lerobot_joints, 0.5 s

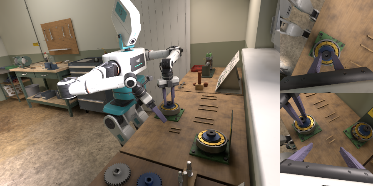R joints 77 90 -75 124 -81 62 -16, 416 -304 916, 33 38 -87, 75 -67 0, 119. L joints 95 -3 -94 83 -84 87 -147, 400 -94 888, 0 0 -100, 80 61 0, 39. Torso joints 309. Base. Camera 755 -1019 1363, -49 79 -36, 87 48 -12
{"right_j1.pos": 76.8, "right_j2.pos": 89.9, "right_j3.pos": -75.4, "right_j4.pos": 123.7, "right_j5.pos": -80.9, "right_j6.pos": 62.3, "right_j7.pos": -16.3, "right_grip.pos": 93, "left_j1.pos": 95.4, "left_j2.pos": -3.3, "left_j3.pos": -93.5, "left_j4.pos": 82.7, "left_j5.pos": -84.2, "left_j6.pos": 86.8, "left_j7.pos": -147.1, "left_grip.pos": 31, "t1.pos": 309.4, "forward.pos": 0.0, "left.pos": 0.0, "turn_left.pos": 0.0}

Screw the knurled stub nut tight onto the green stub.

{"right_j1.pos": 77.1, "right_j2.pos": 89.9, "right_j3.pos": -75.1, "right_j4.pos": 123.6, "right_j5.pos": -80.6, "right_j6.pos": 62.8, "right_j7.pos": -16.2, "right_grip.pos": 93, "left_j1.pos": 97.3, "left_j2.pos": -3.4, "left_j3.pos": -95.1, "left_j4.pos": 82.8, "left_j5.pos": -82.0, "left_j6.pos": 85.4, "left_j7.pos": -133.5, "left_grip.pos": 39, "t1.pos": 306.4, "forward.pos": 0.0, "left.pos": 0.0, "turn_left.pos": 0.0}
